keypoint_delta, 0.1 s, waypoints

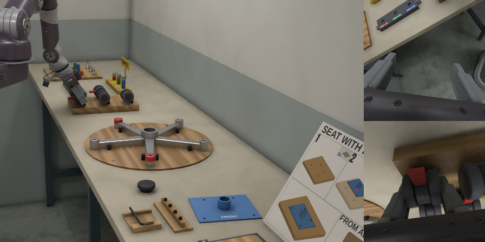R -381 634 2110, 48 86 16, -33 1 94, 51. L -781 479 2211, 64 73 23, -14 41 -90, 94. Base. Camera 1549, 1 32 95, 100 -4 0

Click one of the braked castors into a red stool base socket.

R515447474497500510503499491 L500500499501500501501500501 B500500500
